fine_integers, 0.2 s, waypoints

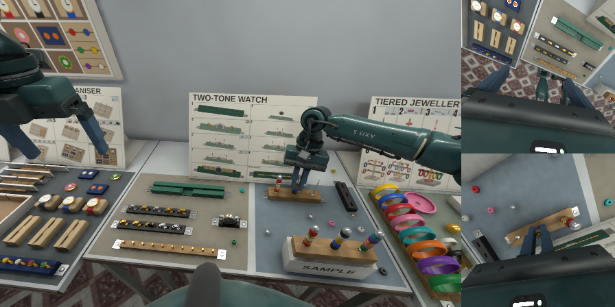R 448 -254 64, -23 10 -97, 39 92 0, 11. L 403 259 289, 1 0 -100, 0 -100 0, 110. Base. Camera 114 -10 493, 76 -9 -64, -11 -99 0
44790,-25374,6427,-5797,-28288,-753,1104,40283,25920,28931,-31376,-13,-117,11000,0,0,0

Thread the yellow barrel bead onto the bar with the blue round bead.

44785,-25374,6438,-5923,-28255,-938,2904,40285,25924,28929,-31415,-15,-6,11000,-56,24,-2
